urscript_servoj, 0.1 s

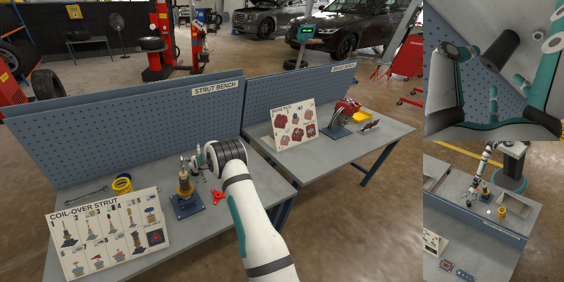R joints 0 63 77 1 -5 -91, 862 7 115, 71 0 -71, 0 100 0, 84, tips 0 -50 147, 113 -36 129, 29 41 146, -30 40 146, -113 -37 129. Torso joints 683. Base. Head -17 37. Camera 27 162 943, 76 -23 -61, -29 -96 0
servoj([-0.0083, 1.0924, 1.3461, 0.0186, -0.0857, -1.5804])
rq_move(119)
set_thumb([0.000, -0.050, 0.147])
set_index([0.113, -0.036, 0.129])
set_middle([0.029, 0.041, 0.146])
set_ring([-0.030, 0.040, 0.146])
set_little([-0.113, -0.037, 0.129])
set_torso([0.683])
set_base([0.000, 0.000, 0.0000])
set_head([-0.2967, 0.6523])

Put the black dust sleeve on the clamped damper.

servoj([-0.0081, 1.1105, 1.3222, 0.0203, -0.0803, -1.5819])
set_thumb([0.000, -0.050, 0.146])
set_ring([-0.030, 0.041, 0.146])
set_little([-0.112, -0.037, 0.129])
